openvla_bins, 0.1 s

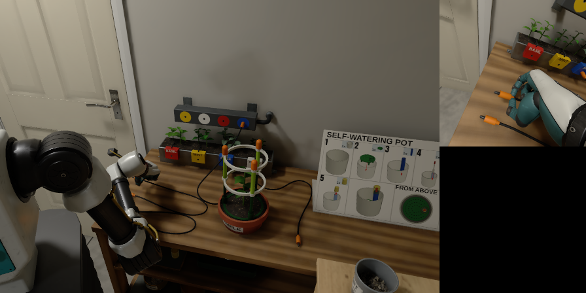R -303 139 1230, -26 73 64, 44 -50 75, 0, tips 17 36 106, 20 53 108, 7 45 63, -10 41 57, -21 41 51. Base. Camera 823, 0 -84 -54

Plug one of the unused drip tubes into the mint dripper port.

136 114 123 129 141 132 1 127 129 128 128 127 127 128 128 128 128 128 128 128 128 128 128 128 128
